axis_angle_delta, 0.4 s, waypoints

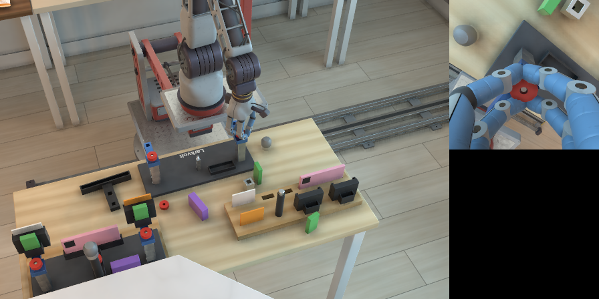R 631 23 135, 0 -1 -100, 62 -79 0, 0, tips 19 -6 145, 18 4 144, -18 8 146, -18 -4 144. Base. Camera 1684 -419 1311, -63 23 -74, 35 94 0

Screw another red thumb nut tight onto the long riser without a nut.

position: 0.0 0.1 0.3; rotation: 0.78 -0.40 0.48 0.8; gripper: 0.8; thumb: -0.1 -1.0 0.1; index: 0.0 1.1 0.2; middle: 0.0 0.5 0.0; ring: 0.0 -0.8 0.1
base: 0.0 0.0 0.0
